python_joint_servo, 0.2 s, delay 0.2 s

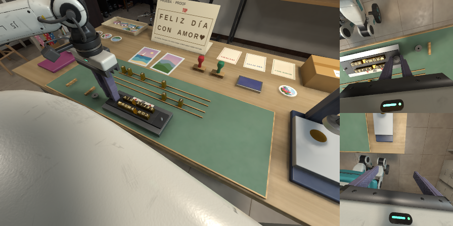R joints 169 69 -124 116 -48 116 -131, 271 -336 1039, 0 0 -100, 0 -100 0, 128. L joints 79 97 -72 128 -85 94 34, 299 413 812, 1 0 -100, -5 100 0, 25. Torso joints 210. Base. Head 35 53. Camera 131 43 1170, 49 35 -80, 58 -82 0
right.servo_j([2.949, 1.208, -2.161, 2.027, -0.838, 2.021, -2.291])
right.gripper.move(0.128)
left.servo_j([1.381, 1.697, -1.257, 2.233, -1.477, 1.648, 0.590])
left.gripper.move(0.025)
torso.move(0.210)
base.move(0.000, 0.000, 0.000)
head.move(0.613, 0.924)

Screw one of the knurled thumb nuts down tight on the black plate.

right.servo_j([2.950, 1.208, -2.161, 2.028, -0.838, 2.021, -2.290])
left.servo_j([1.345, 1.702, -1.224, 2.236, -1.472, 1.643, -0.300])
left.gripper.move(0.000)
